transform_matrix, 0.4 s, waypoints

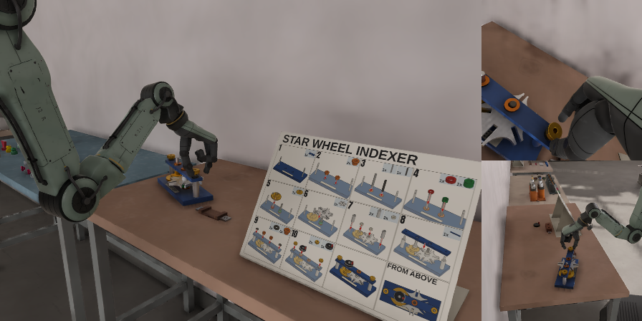R 540 202 106, 0 0 -100, 100 4 0, 19, tips 16 28 149, 20 81 150, 8 51 87, -13 49 79. Base. Camera 107 -821 442, 47 84 -27, 87 -49 -1
matrix: -0.043 0.999 0.000 0.540 0.999 0.043 0.002 0.202 0.002 0.000 -1.000 0.106; gripper: 0.019; thumb: 0.016 0.028 0.149; index: 0.020 0.081 0.150; middle: 0.008 0.051 0.087; ring: -0.013 0.049 0.079
base: 0.000 0.000 0.000

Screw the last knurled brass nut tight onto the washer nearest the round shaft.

matrix: -0.077 0.997 -0.001 0.518 0.997 0.077 0.001 0.223 0.001 -0.001 -1.000 0.106; gripper: 0.015; thumb: 0.019 0.031 0.148; index: 0.020 0.080 0.150; middle: 0.008 0.052 0.089
